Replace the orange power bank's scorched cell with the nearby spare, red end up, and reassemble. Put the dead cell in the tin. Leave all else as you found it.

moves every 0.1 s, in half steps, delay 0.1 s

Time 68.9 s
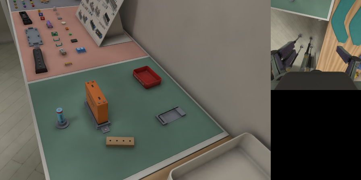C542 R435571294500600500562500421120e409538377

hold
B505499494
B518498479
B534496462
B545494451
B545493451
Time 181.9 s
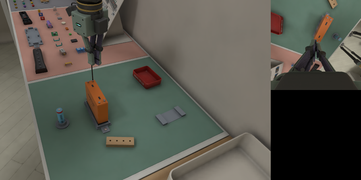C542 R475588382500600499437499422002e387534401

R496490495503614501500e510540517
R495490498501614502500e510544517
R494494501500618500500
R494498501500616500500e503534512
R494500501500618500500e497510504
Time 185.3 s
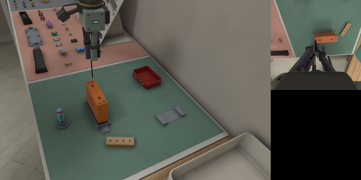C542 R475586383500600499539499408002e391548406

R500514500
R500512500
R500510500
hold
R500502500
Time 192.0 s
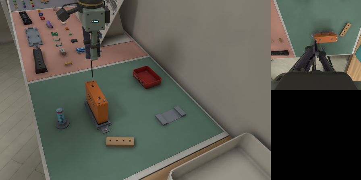C542 R475585383500600500539500408002e391546405

hold
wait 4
R499506498
R499512498502500499500
R500514500
R500514500
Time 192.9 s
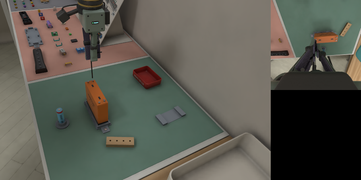C542 R475587383500600500539500408002e390546405

R500512500
R500510500
hold
R500502500
hold
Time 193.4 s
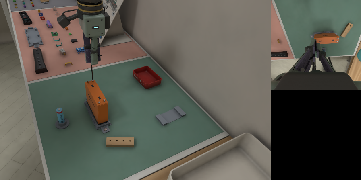C542 R475589383500600501539500408002e390547406

hold
R500502500500488500500
R499502503500472500500
R497502504500436500500
R498502505500402500500e485462487
R495502504500384500500
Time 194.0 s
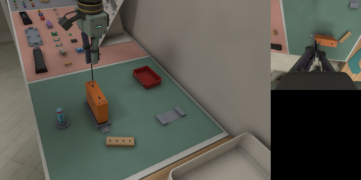C542 R475589383500600500567500426002e389545405

R495502503500384500500e489476492
R495502503500384500500e492492497
R494502501500382500500e494500501
R494502501500382500500e493498499
R495502498500384500500e494500501
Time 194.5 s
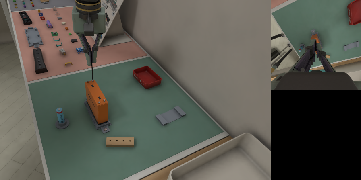C542 R474589384500600500597500525002e386539403

R494502496500382500500e495498498
R496502495500380500500e496500500
R497502495500382500500e497498499
R499502494500384500500e499506503
R499502494500382500500e498502501
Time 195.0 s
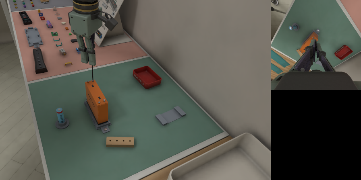C542 R472589383500600500523500597002e385539403

R502502495500382500500e501504502
R502502495500384500500e502508504
R504502494500384500500e503504501
R505502496500384500500e502498499
R505502497500382500500e504496498
